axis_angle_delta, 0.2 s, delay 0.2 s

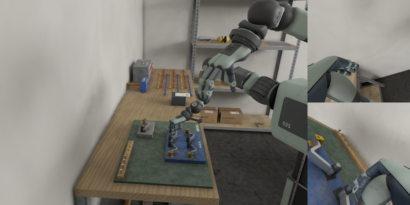R 333 -541 934, 36 5 -93, 93 -9 35, 0, tips 18 37 67, 15 40 104, 5 37 63, -8 34 56. L 565 61 1415, 0 0 -100, -100 0 0, 81, tips 13 10 103, 18 -89 104, 3 -89 105, -11 -90 102. Base. Camera 951 508 1613, -40 -84 -38, -90 43 2

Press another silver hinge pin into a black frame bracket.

right position: -1.5 0.7 1.9; rotation: 0.20 0.97 -0.13 1.2; thumb: 0.0 0.0 0.0; index: -0.1 0.3 0.0; middle: 0.0 0.0 0.0; ring: 0.0 0.0 0.0
left position: 0.3 -0.4 -0.1; rotation: 0.94 0.34 -0.01 0.2
base: 0.0 0.0 0.0
